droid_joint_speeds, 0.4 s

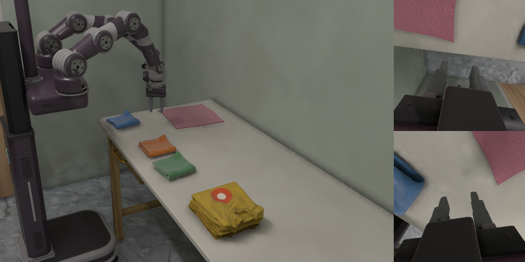R joints -18 63 -5 94 2 28 -43, 494 -45 878, 0 2 -100, 86 -52 -1, 42. L joints -1 56 30 47 0 47 -93, 575 179 878, -1 0 -100, -100 7 1, 42. Torso joints 773. Base. Camera -297 -1791 1648, 46 78 -42, 87 -50 3

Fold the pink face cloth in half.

[0.20, 0.20, -0.05, -0.32, 0.02, 0.17, -0.74, 0.56, -0.11, 0.13, -0.06, -0.09, -0.01, 0.02, 0.08, 0.55, 0.000, 0.000, 0.000, 0.000]
